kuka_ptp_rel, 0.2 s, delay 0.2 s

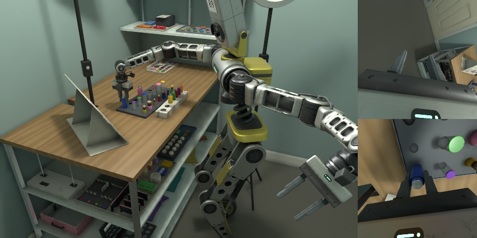R joints 89 34 -110 48 -76 74 -51, 583 -333 862, 0 0 -100, -89 45 0, 29. L joints 85 129 -74 50 128 -88 -37, 63 757 1089, 71 4 -70, 45 -80 41, 50. Torso joints 404. Base. Camera 360 1239 1606, -6 -87 -49, -100 7 0

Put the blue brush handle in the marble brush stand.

R: PTP_REL {A1 4.82, A2 4.93, A3 -0.16, A4 10.24, A5 -1.05, A6 2.33, A7 5.06}
R: GRIP(0.0)
L: PTP_REL {A1 -0.02, A2 0.08, A3 0.04, A4 0.16, A5 0.00, A6 0.03, A7 0.08}
